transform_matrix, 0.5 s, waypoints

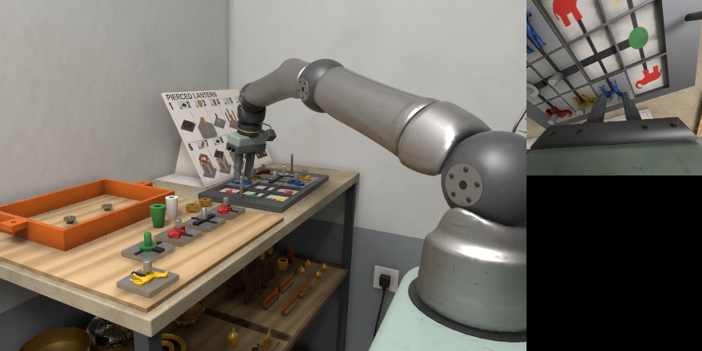R 661 -453 44, 19 -5 -98, 27 96 0, 30. Base. Camera 52 559 328, 46 -86 -24, -88 -47 1
matrix: -0.946 0.268 0.185 0.661 0.263 0.964 -0.051 -0.453 -0.192 0.001 -0.981 0.044; gripper: 0.030
base: 0.000 0.000 0.000

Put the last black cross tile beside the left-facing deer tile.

matrix: -0.945 0.268 0.186 0.660 0.263 0.964 -0.050 -0.451 -0.193 0.002 -0.981 0.057; gripper: 0.039
